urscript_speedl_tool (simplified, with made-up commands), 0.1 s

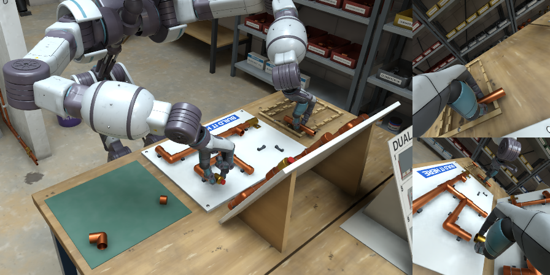R 66 749 878, 10 99 -11, 81 -1 59, 10, tips 22 36 153, 24 77 155, 9 56 79. L 387 777 1231, 0 100 0, -72 0 -69, 6, tips 22 -39 153, 24 -75 155, 9 -55 79. Base. Camera 1607, 2 57 82, 100 -4 0

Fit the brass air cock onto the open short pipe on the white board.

right: speedl(in_tool([0.008, -0.004, 0.046, 0.00, 0.00, 0.00]), a=5)
right: rq_move(255)
right: set_thumb([0.000, 0.000, 0.000])
right: set_index([0.000, 0.000, 0.000])
right: set_middle([0.000, 0.000, 0.000])
left: speedl(in_tool([0.000, 0.000, 0.000, 0.00, 0.00, 0.00]), a=5)
left: rq_move(255)
left: set_thumb([0.000, 0.000, 0.000])
left: set_index([0.000, 0.000, 0.000])
left: set_middle([0.000, 0.000, 0.000])
set_base([0.000, 0.000, 0.00])
